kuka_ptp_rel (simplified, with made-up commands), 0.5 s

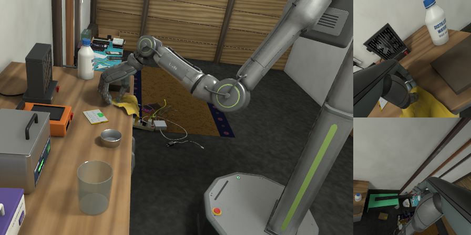R joints 132 14 22 15 -114 20, 672 -23 1725, 0 0 -100, 100 0 0, 114, tips 18 -13 147, 25 124 148, 5 125 149, -15 125 145, -33 123 122. L joints 13 22 93 -1 -76 40, 631 455 818, 0 -1 -100, -81 -58 0, 14, tips 17 -38 148, 24 -69 149, 5 -70 149, -15 -66 145, -33 -68 130. Torso joints 841. Camera -11 1275 1365, 36 -79 -50, -85 -49 17

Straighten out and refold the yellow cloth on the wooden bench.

R: PTP_REL {A1 -0.04, A2 0.03, A3 0.20, A4 0.01, A5 -0.14, A6 0.02}
L: PTP_REL {A1 0.92, A2 0.40, A3 -1.52, A4 0.41, A5 0.63, A6 -0.07}
L: GRIP(1.0)
L: SET_index({index_x 1.0, index_y 0.0, index_z 0.0})
L: SET_ring({ring_x 0.0, ring_y 0.9, ring_z 0.0})
L: SET_little({little_x 0.1, little_y 0.9, little_z 0.0})
